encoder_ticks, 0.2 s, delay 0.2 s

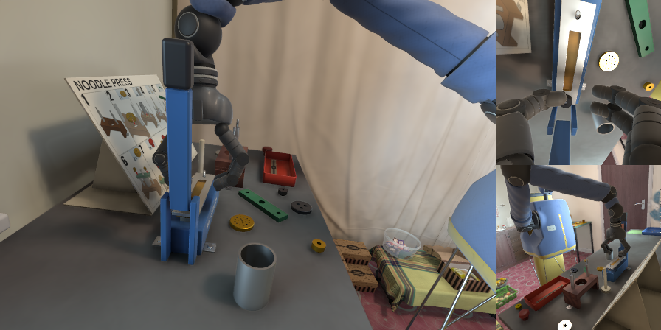R joints 119 15 -115 102 -60 32 -20, 693 79 106, -14 13 -98, -94 -34 9, 39, tips 0 -31 159, 15 30 160, -15 31 160. Torso joints 464. Base. Camera 525 463 316, 21 -91 -36, -96 -27 12
3404,2223,742,3214,1368,2416,1822,39,0,-31,159,15,30,160,-15,31,160,464,0,0,2048

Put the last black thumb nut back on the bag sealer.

3424,2288,726,3313,1361,2369,1849,34,0,-30,159,15,27,159,-15,28,160,464,0,0,2048
